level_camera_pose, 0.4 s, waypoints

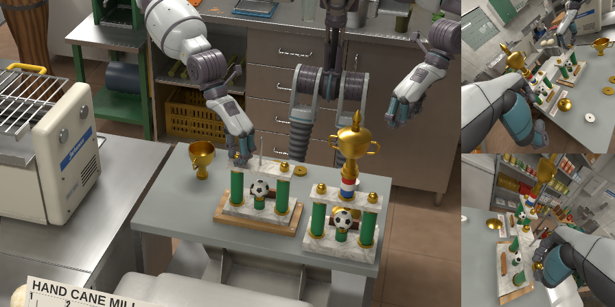R 23 1080 1493, -1 100 0, 56 0 -83, 13, tips 16 42 152, 34 75 154, 8 75 153. L 462 988 1511, 0 100 0, 72 -1 69, 29, tips 24 -24 133, 24 -92 135, 9 -54 93. Base. Camera 1273, 0 58 81, 100 0 0
R506770623499600500556500417013t500500500i500500500m500500500 L615747628500600500572499569029t500500500i500500500m500500500 B500500500

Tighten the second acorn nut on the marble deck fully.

R506770623499600500518500402000t510523492i498488496m501489495 L615747627501600500572499569030t500501500
